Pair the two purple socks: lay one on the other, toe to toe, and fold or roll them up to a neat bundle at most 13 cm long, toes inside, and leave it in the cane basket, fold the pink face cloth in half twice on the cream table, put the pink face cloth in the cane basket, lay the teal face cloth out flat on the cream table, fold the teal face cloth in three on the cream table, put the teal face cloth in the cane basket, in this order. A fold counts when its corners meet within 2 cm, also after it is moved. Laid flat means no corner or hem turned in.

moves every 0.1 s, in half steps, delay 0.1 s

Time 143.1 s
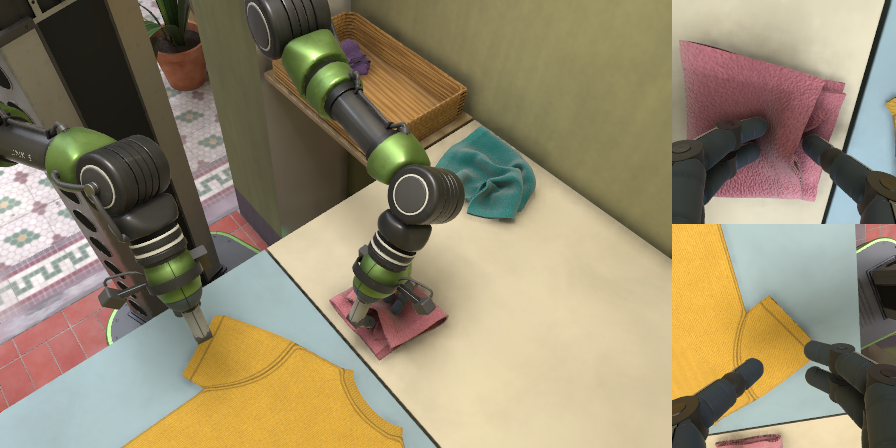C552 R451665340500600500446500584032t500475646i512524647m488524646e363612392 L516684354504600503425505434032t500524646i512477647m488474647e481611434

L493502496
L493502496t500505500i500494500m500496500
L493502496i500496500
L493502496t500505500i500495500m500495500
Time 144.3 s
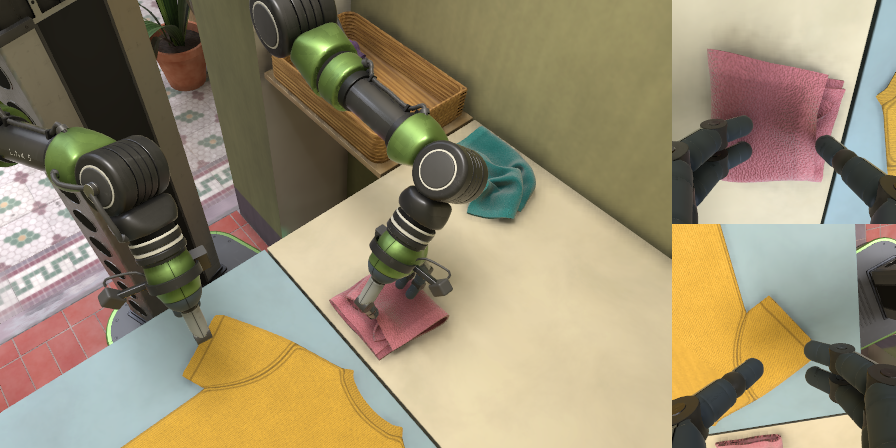C552 R451665340500600500446500584032t500475646i512524647m488524646e363612392 L521677357495600496423494437050t500534646i512467647m488467647e483611436

L559502544484510519500
L534500526490506511500
hold
hold
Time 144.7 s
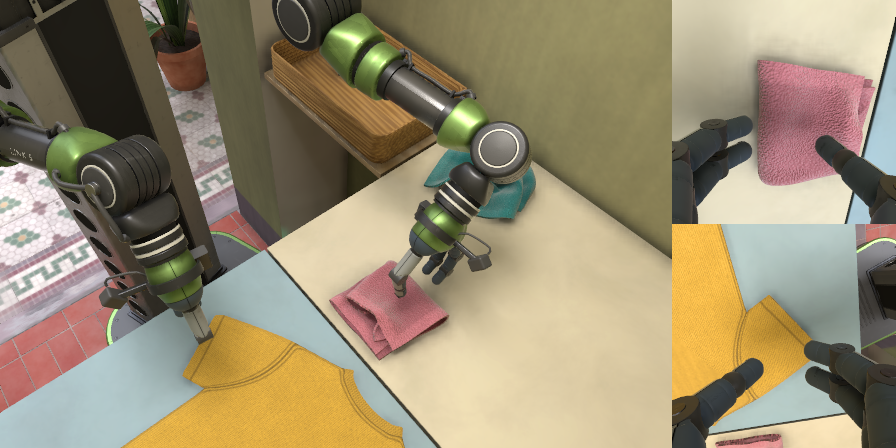C552 R451665340500600500446500584032t500475646i512524647m488524646e363612392 L531677364484598488421480442050t500534646i512467647m488467647e491609438

hold
L500502500500500500500
L500502500
hold
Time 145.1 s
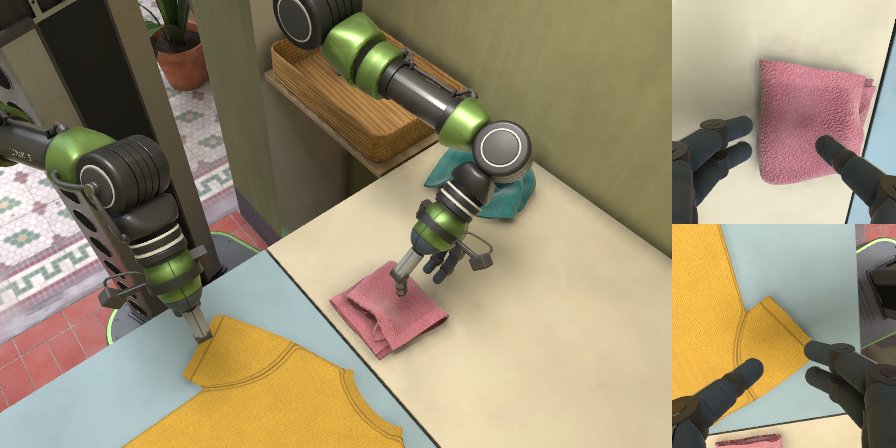C552 R451665340500600500446500584032t500475646i512524647m488524646e363612392 L531677364484598488421480442050t500534646i512467647m488467647e492609438

L497502501
L498514499500498500500
L496528498500496500500
L497544496502494501500
L497550496500492500500
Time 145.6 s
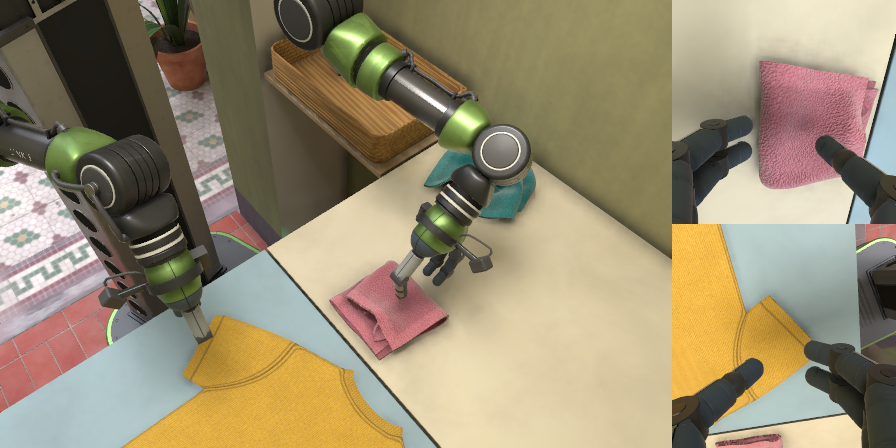C552 R451665340500600500446500584032t500475646i512524647m488524646e363612392 L531679364484598488422480441050t500534646i512467647m488467647e492608438

L497544496
L498532499
hold
hold
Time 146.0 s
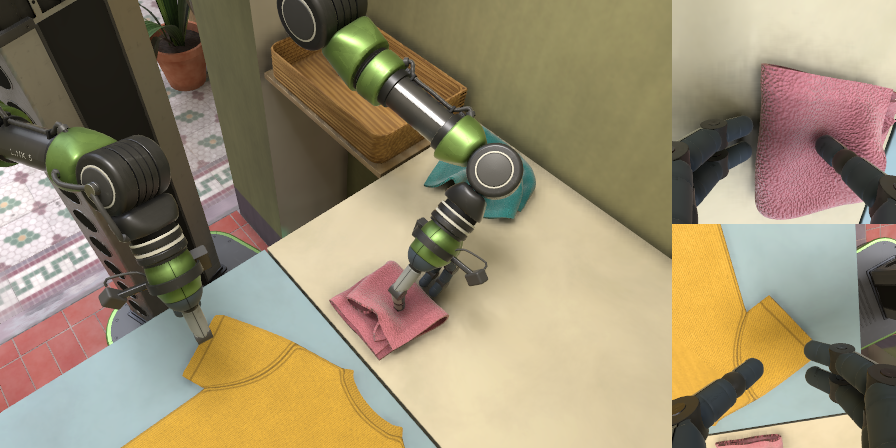C552 R451665340500600500446500584032t500475646i512524647m488524646e363612392 L531687363484598487424479438050t500534646i512467647m488467647e493607436

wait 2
L499506502
L497508501t500496500i500504500m500504500
L496508500t500495500i500505500m500505500
L493508496t500495500
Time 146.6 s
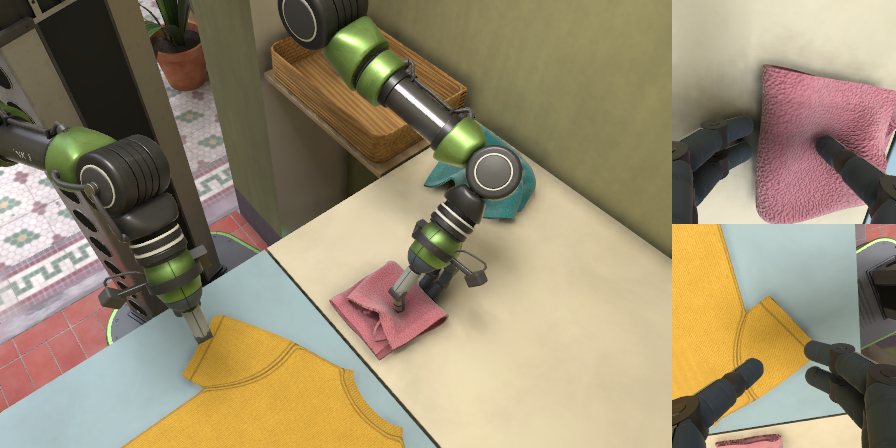C552 R451665340500600500446500584032t500475646i512524647m488524646e363612392 L531687363484598487424480438049t500534646i512468646m488468646e494607436

L493506496t500495500i500505500m500505500
L491506496t500494500i500505500m500504500
L491508496m500504500
L491508496t500494499i500504500m500504500
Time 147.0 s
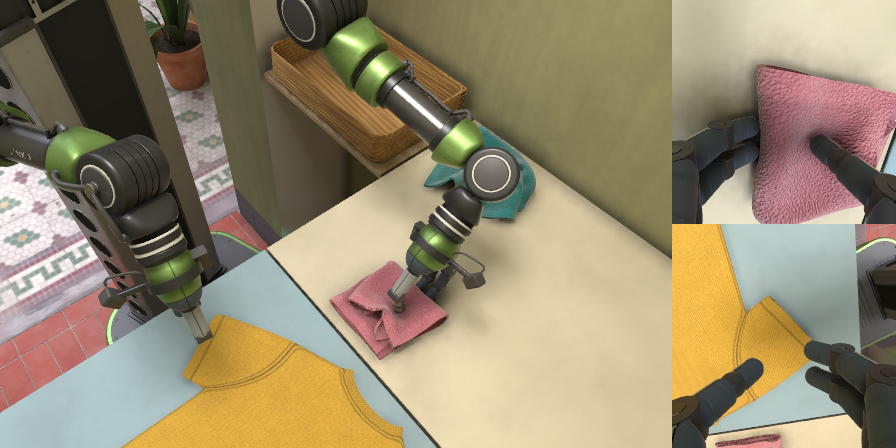C552 R451665340500600500446500584032t500475646i512524647m488524646e363612392 L530688362484598487424480439039t500529646i512473646m488473646e493607436

L493508496t500495500i500504501m500504501
L493508496t500495500i500504500m500504500
L492508498t500496500i500504500m500504500
L490508497t500495500i500505500m500505500
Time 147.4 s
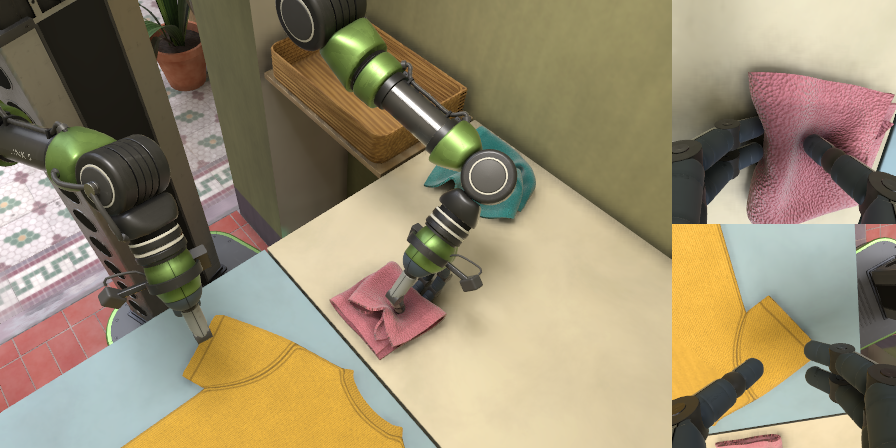C552 R451665340500600500446500584032t500475646i512524647m488524646e363612392 L529688361484598487424480439030t500524645i512477647m488477647e493607435

L491508496t500495500i500505500
L491508496i500505500m500505500
L493508496t500496500i500506500m500505500
L493510496t500496501i500506500m500506500
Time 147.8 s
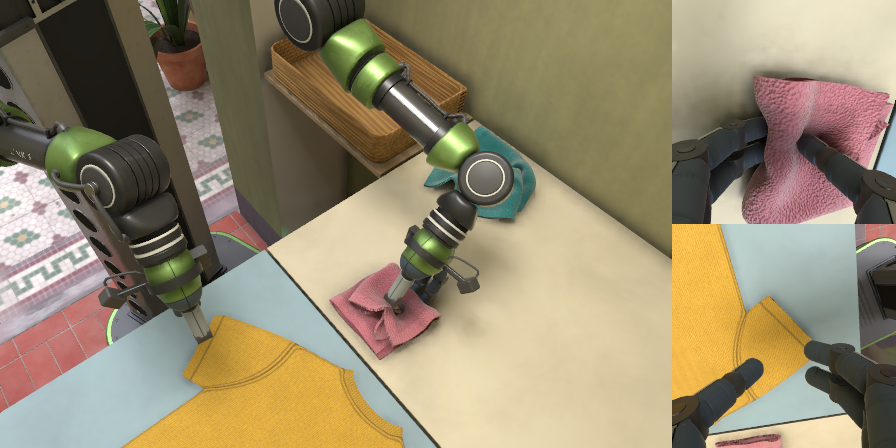C552 R451665340500600500446500584032t500475646i512524647m488524646e363612392 L528688361484598487424479439022t500519645i512481647m488480647e492607435

L491510496503500499500t500499500i500506499
L491508496t500501500i500507499m500507499
Li500508499m500507499
Lm500508499
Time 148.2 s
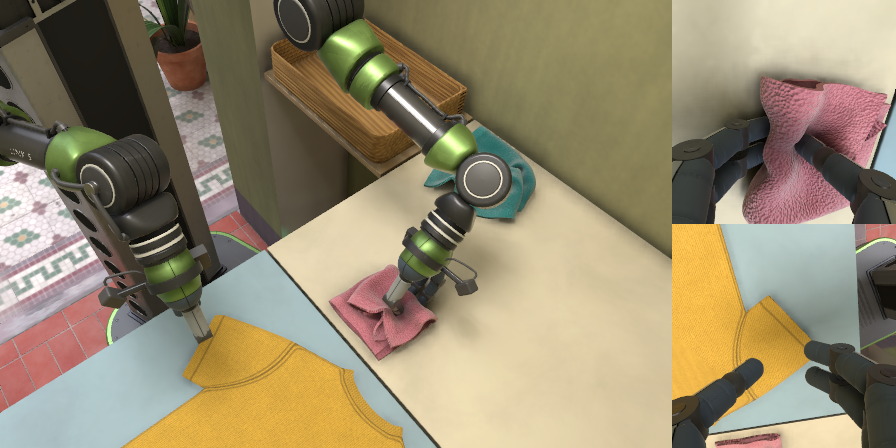C552 R451665340500600500446500584032t500475646i512524647m488524646e363612392 L527688360484598487424480438018t500518645i512483648m488482648e492607435

Li500507499m500507499
Lt500501500i500508499m500507499
Li500508499m500508499
Li500508499
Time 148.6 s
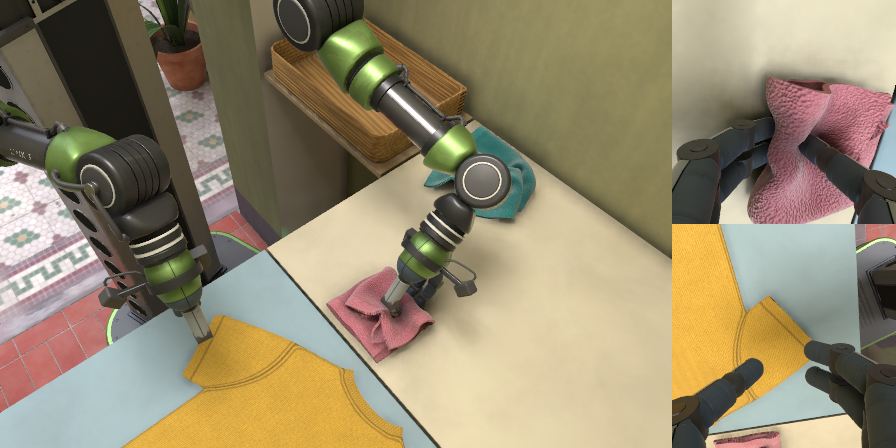C552 R451665340500600500446500584032t500475646i512524647m488524646e363612392 L527688360484598487424480438017t500521645i512487648m488486648e492607434

Lt500499500i500509499m500508499
Lt500499500i500509499m500508499
L496508503t500499500i500504498m500509498
Lt500499500m500509498
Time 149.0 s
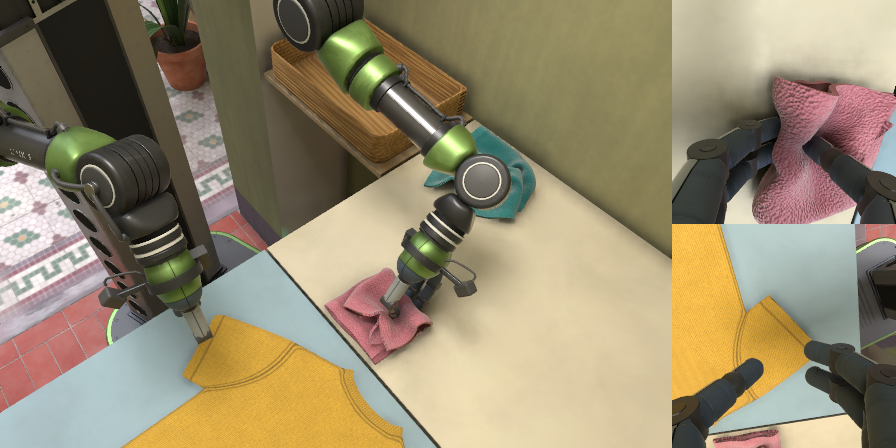C552 R451665340500600500446500584032t500475646i512524647m488524646e363612392 L527688360484598487424480438016t500524646i512491649m488490648e492607434

Li500506497m500505498
Lt500493498i500510497m500507497
Lt500487496i500514495m500511495
Lt500485495i500514494m500513494
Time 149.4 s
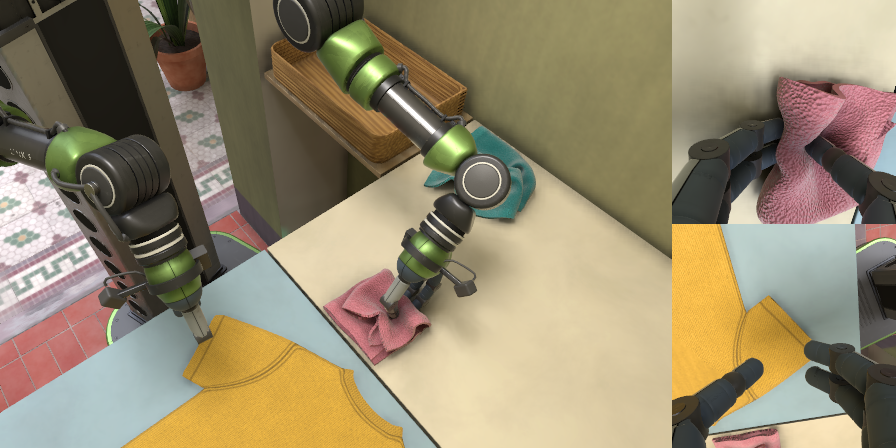C552 R451665340500600500446500584032t500475646i512524647m488524646e363612392 L527688360484598487424480438014t500525646i512494647m488493648e492607434

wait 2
Lm500510495
L496506503
L496498503
L496486503
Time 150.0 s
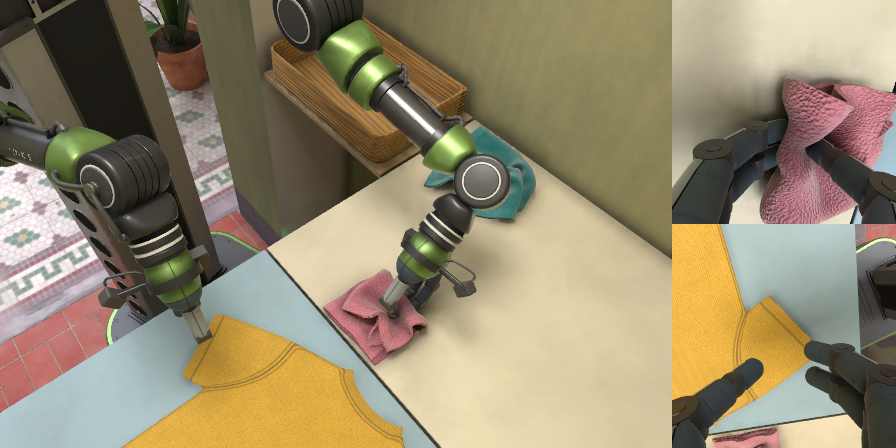C552 R451665340500600500446500584032t500475646i512524647m488524646e363612392 L526688359484598487424480438011t500524645i512497646m488495647e492607434

L495464502
L494442499502500496500
L491424500507500490500
L489414499512502484500
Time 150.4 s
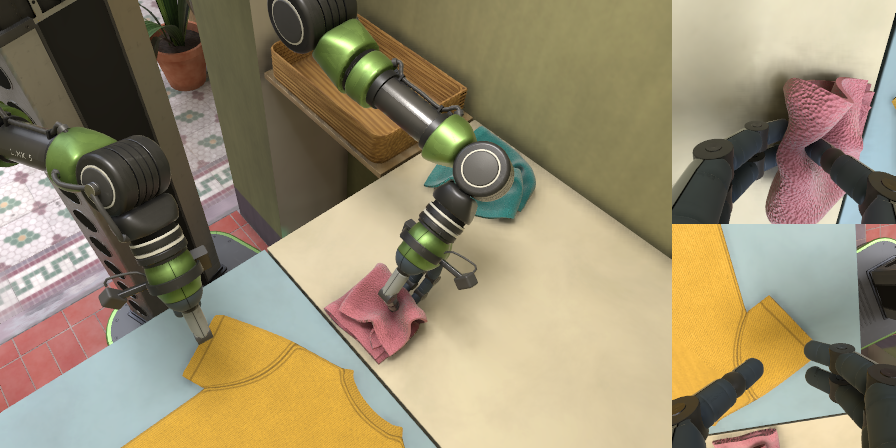C552 R451665340500600500446500584032t500475646i512524647m488524646e363612392 L526681359485598488424481438010t500524645i512497646m488496646e490609436

L487412500517502479500
L484414497517502479500
L479422492512502484500
L478432489509500491500
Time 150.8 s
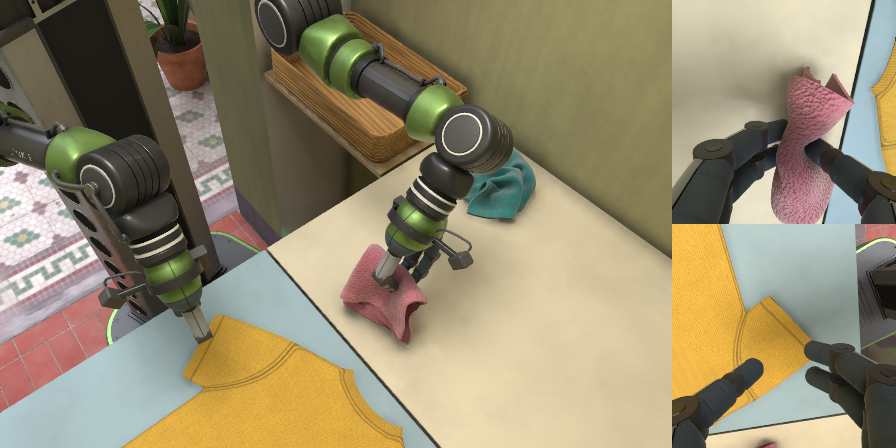C552 R451665340500600500446500584032t500475646i512524647m488524646e363612392 L524665359497600498422496438009t500523645i512497646m488496646e484611438

L480450490
L486468493
L493486496
hold
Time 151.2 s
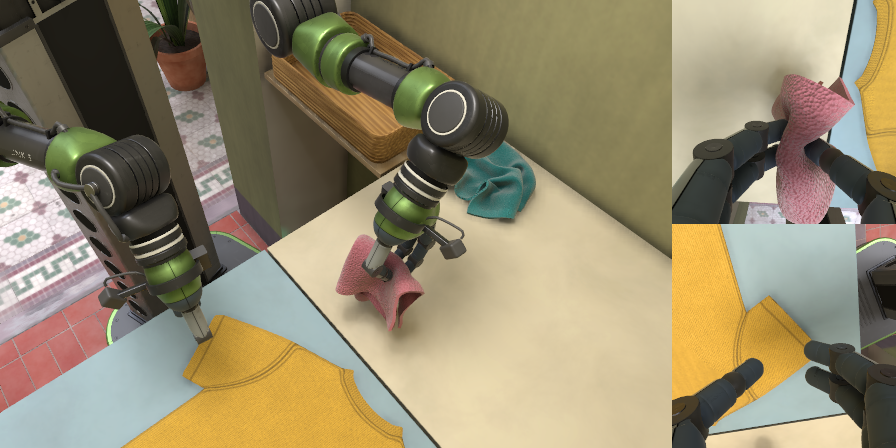C552 R451665340500600500446500584032t500475646i512524647m488524646e363612392 L521656357500600500422500438009t500522645i512497646m488496646e483611436

hold
hold
hold
hold
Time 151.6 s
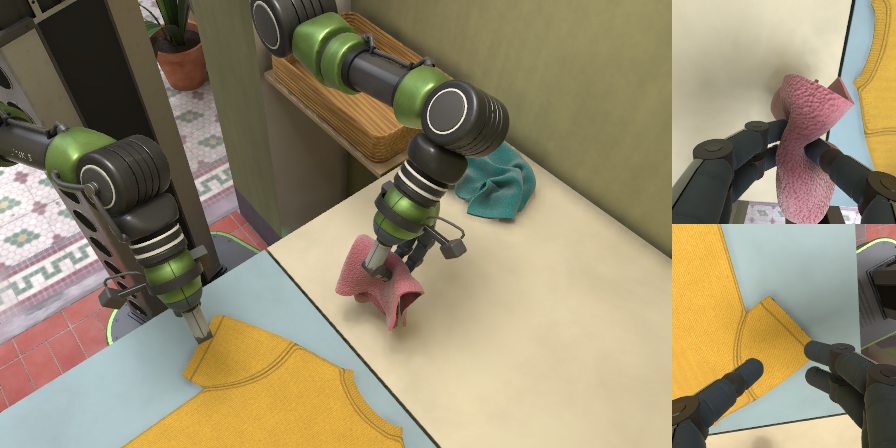C552 R451665340500600500446500584032t500475646i512524647m488524646e363612392 L521656357500600500422500438009t500522645i512497646m488496646e483611436

hold
hold
hold
hold
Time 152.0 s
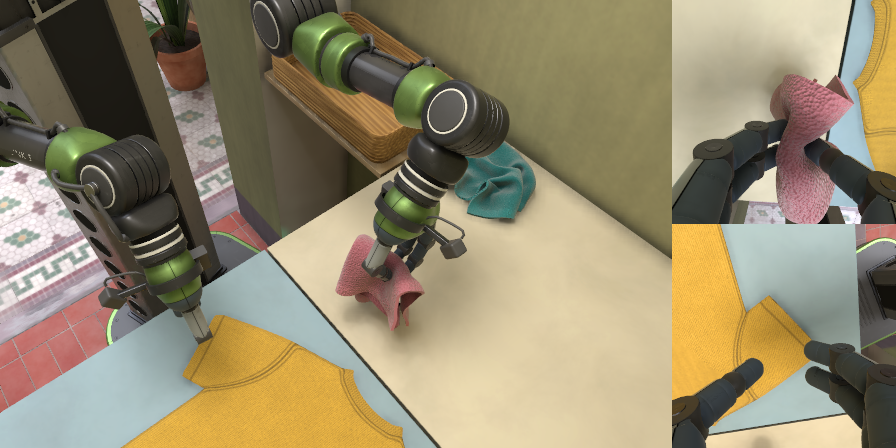C552 R451665340500600500446500584032t500475646i512524647m488524646e363612392 L521656357500600500422500438009t500522645i512497646m488496646e483611436

hold
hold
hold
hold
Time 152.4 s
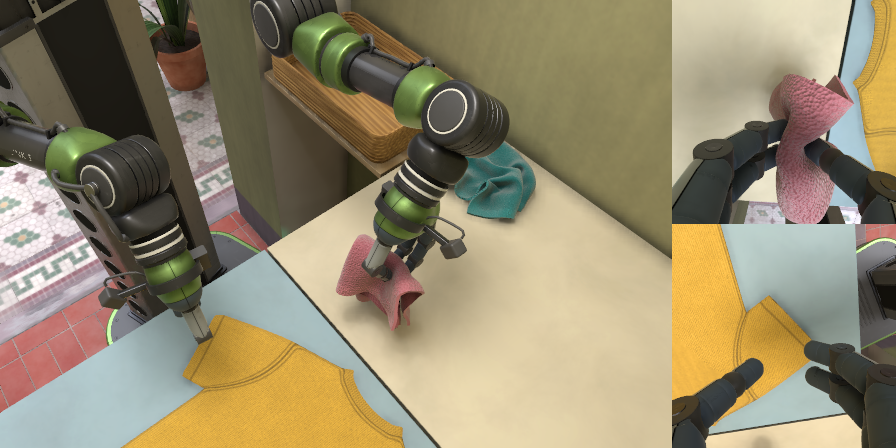C552 R451665340500600500446500584032t500475646i512524647m488524646e363612392 L521656357500600500422500438009t500522645i512497646m488496646e483611436

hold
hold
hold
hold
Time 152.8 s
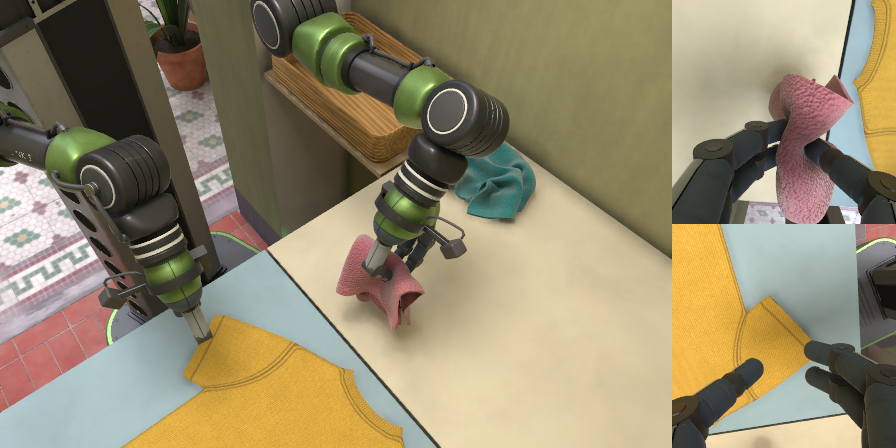C552 R451665340500600500446500584032t500475646i512524647m488524646e363612392 L521656357500600500422500438009t500522645i512497646m488496646e483611436

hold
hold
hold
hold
L501510503
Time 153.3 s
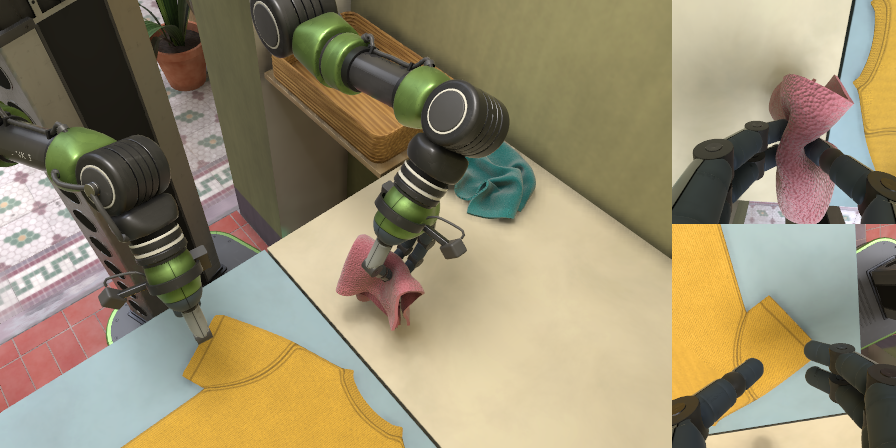C552 R451665340500600500446500584032t500475646i512524647m488524646e363612392 L521656357500600500422500438009t500522645i512497646m488496646e483611436

L503522504
L509542509497500501500
L517558515496498503500
L528568525492498507500
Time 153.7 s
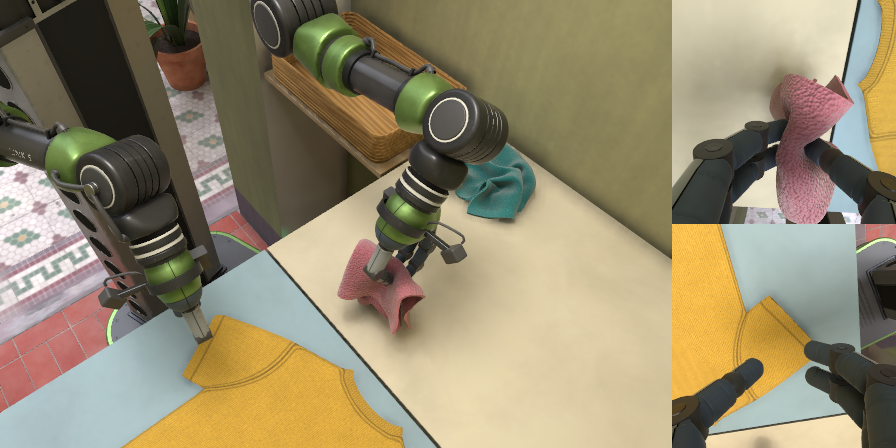C552 R451665340500600500446500584032t500475646i512524647m488524646e363612392 L522661358499600500422499438009t500522645i512497646m488496646e483611436

L538570532490498511500
L546570538487500514500
L550568540486500515500
L549566542486500515500
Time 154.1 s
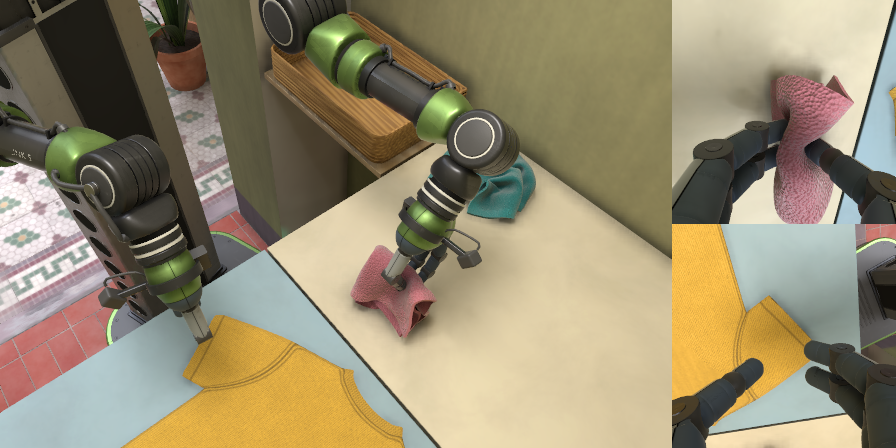C552 R451665340500600500446500584032t500475646i512524647m488524646e363612392 L529673363493600494423490437009t500522645i512497646m488496646e486611439

L547562541487500514500
L542552536489500513500
L536542531490500511500
L528528525493500510500
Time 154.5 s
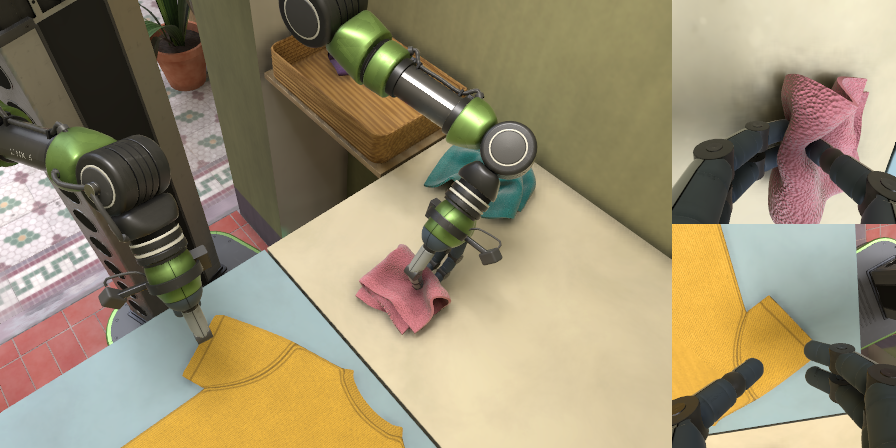C552 R451665340500600500446500584032t500475646i512524647m488524646e363612392 L537683370484598486424479439009t500523645i512498646m488496646e494608440

L518518518
L509510509
hold
hold
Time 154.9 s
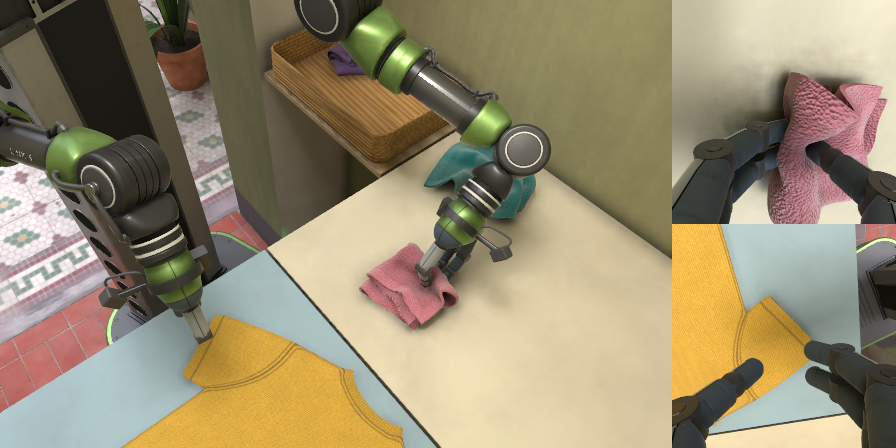C552 R451665340500600500446500584032t500475646i512524647m488524646e363612392 L540686372480597484425474439009t500523645i512498646m488496646e499605439

hold
L499502502m500508496
Lt500492497i500501498m500501498
Lt500500499i500486501m500486501
L499502502t500506501i500476501m500477501
Lt500507501i500476500m500478500
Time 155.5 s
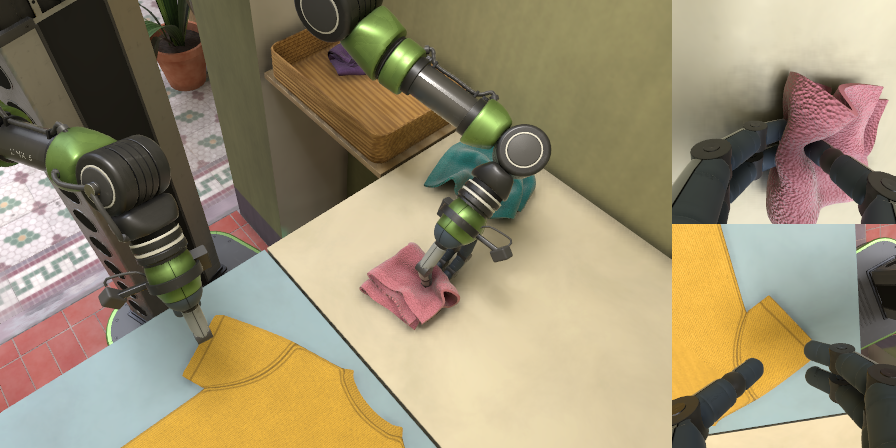C552 R451665340500600500446500584032t500475646i512524647m488524646e363612392 L540686372480597484425474439012t500522644i512494646m488493646e499605439

Lt500507501i500482499m500483499
Lt500505501i500492500m500493500
Lt500504500i500498500m500498500
hold
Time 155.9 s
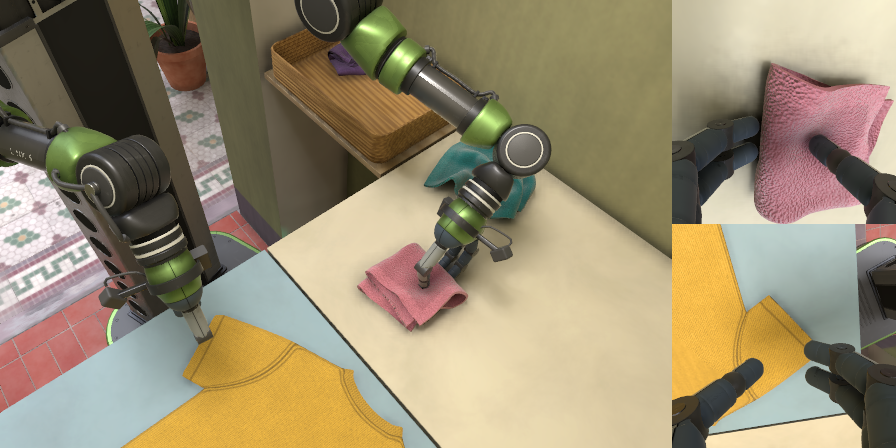C552 R451665340500600500446500584032t500475646i512524647m488524646e363612392 L540686373480597484425474439041t500529645i512471646m488471646e499605439

L501502503t500497500i500502500m500502500
L503502504t500490498i500506499m500505499
L506502505t500485497i500509498m500509498
L505498507i500509498
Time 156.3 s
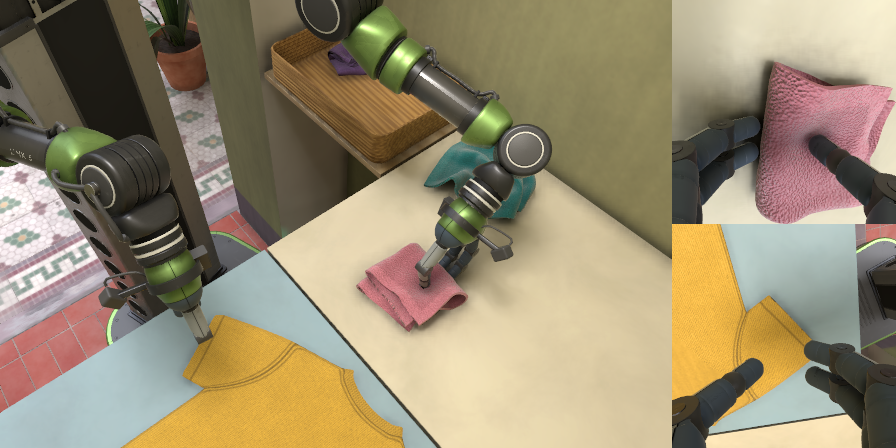C552 R451665340500600500446500584032t500475646i512524647m488524646e363612392 L540686373480597484425474439035t500526645i512474646m488474646e500605439

L507490508504500493500t500494498i500505499m500505499
L505478507508500488500t500498500i500502500m500502500
L502458505511500487500t500503501i500498501m500499501
L498446504510500489500t500507502i500495501m500495501
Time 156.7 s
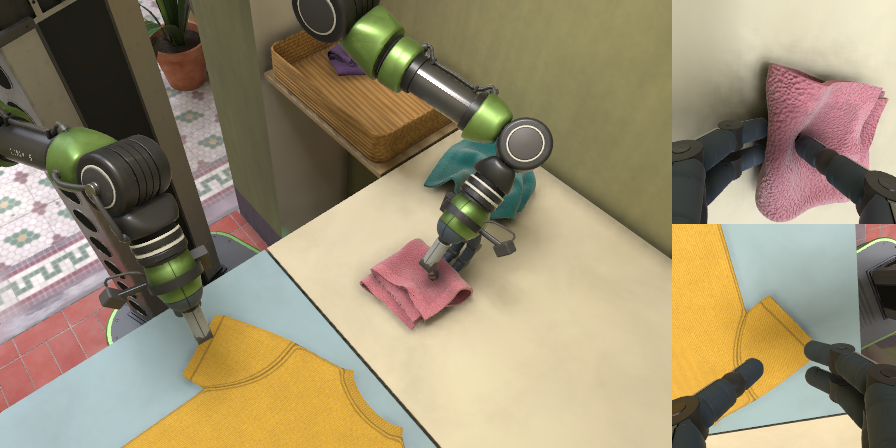C552 R451665340500600500446500584032t500475646i512524647m488524646e363612392 L542684374484598487424479439021t500518643i512480645m488480645e498606440

L490458502504500497500t500515503i500487502m500488502
L487480498496500505500t500514502i500488501
L487496498
Lm500496500
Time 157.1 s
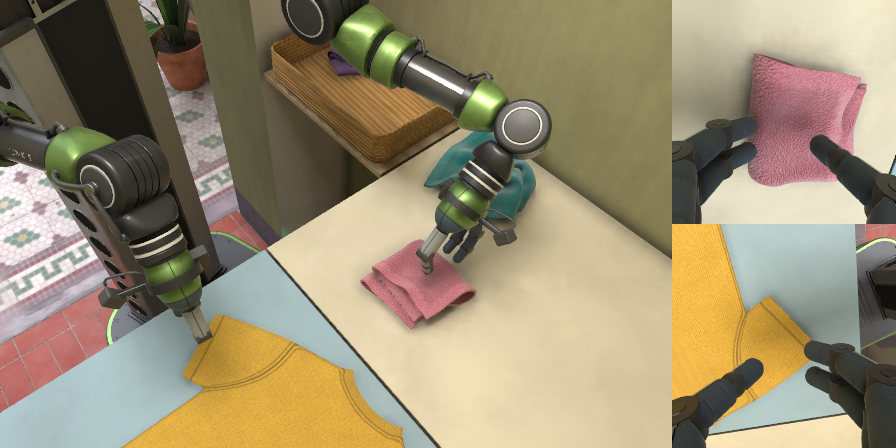C552 R451665340500600500446500584032t500475646i512524647m488524646e363612392 L540677374486598488424481438045t500531646i512469647m488470647e494609442

hold
hold
hold
L488504497505498494500
L478508491510498489500
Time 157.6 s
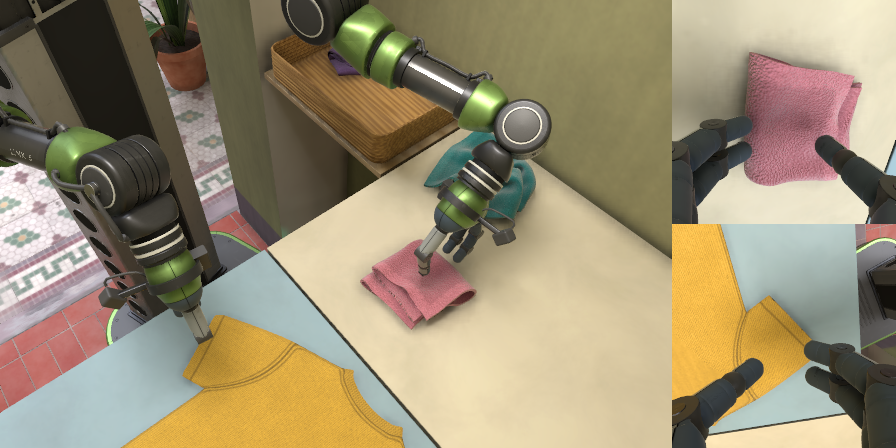C552 R451665340500600500446500584032t500475646i512524647m488524646e363612392 L540677374485598487424480438050t500534646i512467647m488467647e494609442

L473518487511500486500
L475526488511500486500
L479530488511500487500
L481526489
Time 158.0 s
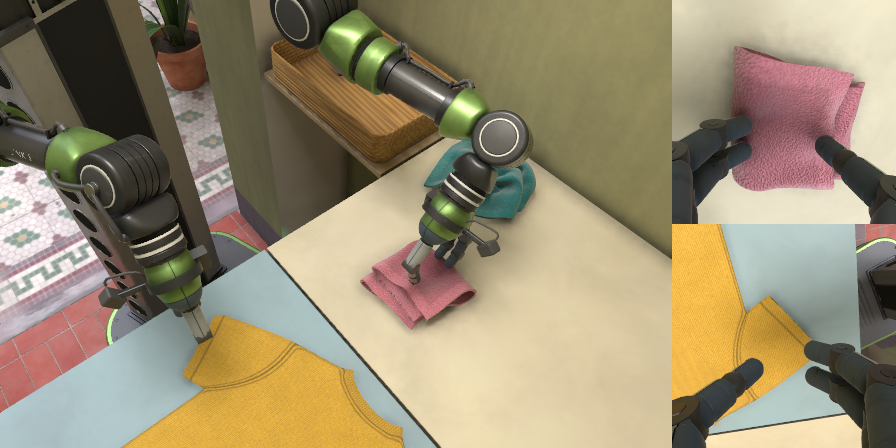C552 R451665340500600500446500584032t500475646i512524647m488524646e363612392 L536680372493600494423491437050t500534646i512467647m488467647e490610441

L482518487503500495500
L482508487501500498500
L485490490496500503500
L493474496493500510500
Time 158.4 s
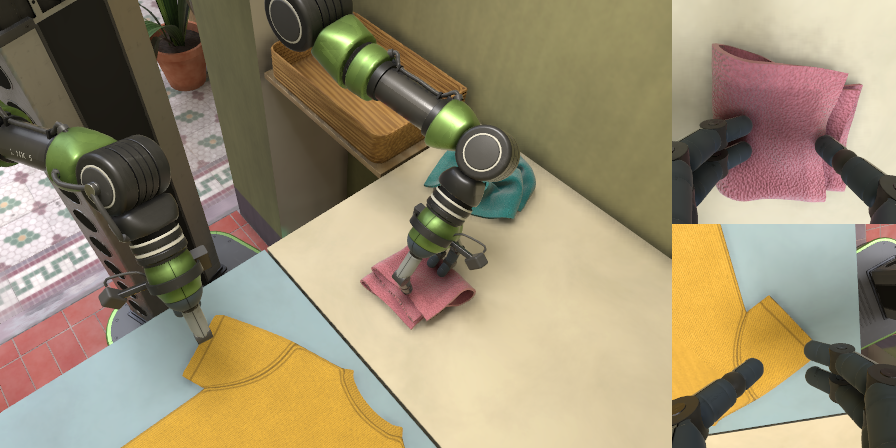C552 R451665340500600500446500584032t500475646i512524647m488524646e363612392 L533683369496600496423494437050t500534646i512467647m488467647e488611440

L515470514489498513500
L540474528489496514500
L550484538489494513500
L550492535490494511500
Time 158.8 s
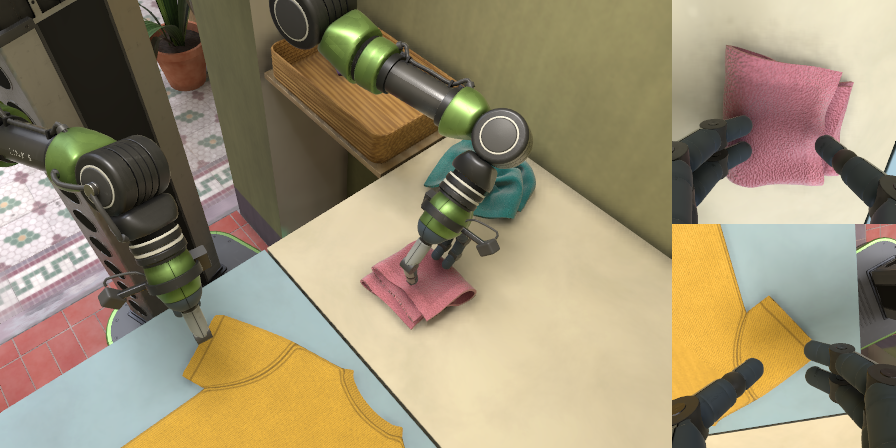C552 R451665340500600500446500584032t500475646i512524647m488524646e363612392 L536678372488599490424485436050t500534646i512467647m488467647e490611442

L532498525
hold
hold
hold
